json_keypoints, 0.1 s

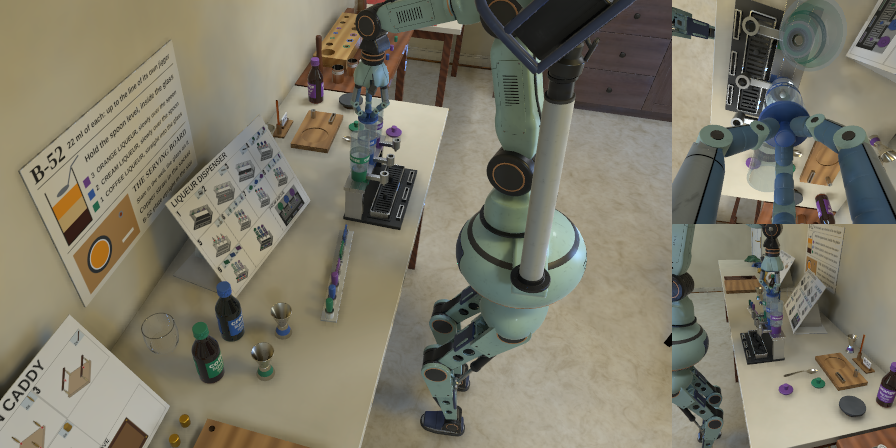R 382 -133 284, 1 2 -100, 97 -26 1, 13, tips 0 -13 145, 13 8 146, -13 8 145. Base. Camera 112 1165 1094, 20 -71 -68, -96 -27 0
{"arm": {"points": [380.4, -135.9, 403.7, 366.2, -129.0, 283.6, 397.9, -137.5, 283.8], "thumb": [0.0, -13.4, 144.9], "index": [13.0, 7.7, 145.6], "middle": [-12.7, 7.6, 145.1]}, "base": [0.0, 0.0, 0.000]}

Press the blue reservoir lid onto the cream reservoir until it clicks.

{"arm": {"points": [380.1, -135.9, 405.2, 372.1, -130.6, 285.1, 391.5, -135.8, 285.3], "thumb": [0.0, -10.5, 143.5], "index": [8.5, 4.7, 143.2], "middle": [-8.1, 4.6, 142.8]}, "base": [-0.1, -0.1, 0.000]}
